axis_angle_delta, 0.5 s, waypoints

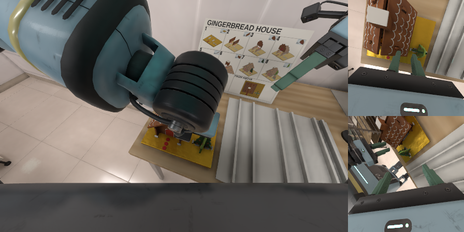R 417 -259 248, -21 57 -80, 57 -59 -57, 84. L 361 -41 140, 33 -11 -94, -34 -94 -1, 28. Base. Head 0 54. Camera 190 0 432, 59 0 -81, 0 -100 0

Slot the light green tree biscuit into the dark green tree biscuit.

right position: 0.0 0.0 -0.1
left position: 3.6 10.6 5.1; rotation: -0.89 0.44 -0.11 0.8
base: 0.0 0.0 0.0
